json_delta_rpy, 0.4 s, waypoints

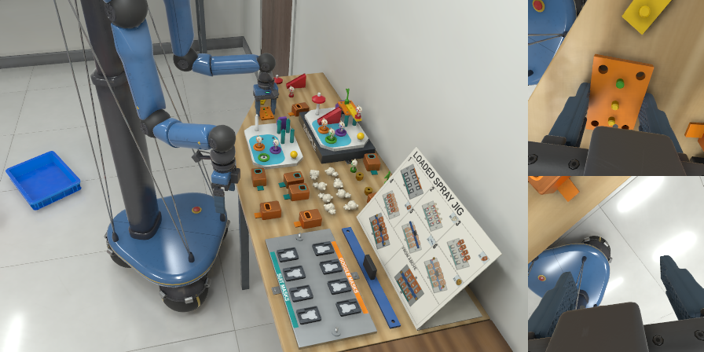R 387 -402 903, 0 0 -100, -5 -100 0, 94. L 399 243 813, 0 0 -100, 92 40 0, 55. Base. Camera 680 -1437 1894, -13 75 -64, 98 18 1

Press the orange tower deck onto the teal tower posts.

{"right": {"position": {"x": 0.1, "y": 0.0, "z": 0.0}}, "left": {"position": {"x": 3.9, "y": -5.7, "z": 30.5}, "grip": 0.48}}
